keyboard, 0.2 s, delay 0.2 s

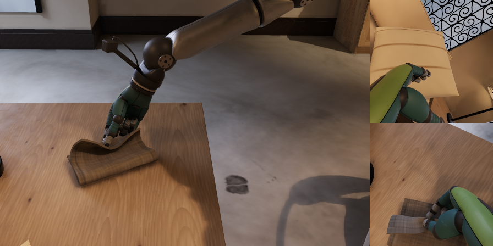R -161 468 693, -32 64 -70, -38 59 71, 0, tips 16 38 124, 17 54 124, 7 45 62, -10 43 56, -22 42 51. L 184 262 33, -70 -11 70, 71 -15 69, 96, tips 15 12 123, 21 -106 124, 4 -106 125, -13 -107 122, -28 -104 102. Camera 1097, 1 52 86, 100 -2 0

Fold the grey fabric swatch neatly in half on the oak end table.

R> z8 thumb -2 -18 5 index -3 17 5 middle 0 -1 3 ring 0 0 1 little 0 -1 1
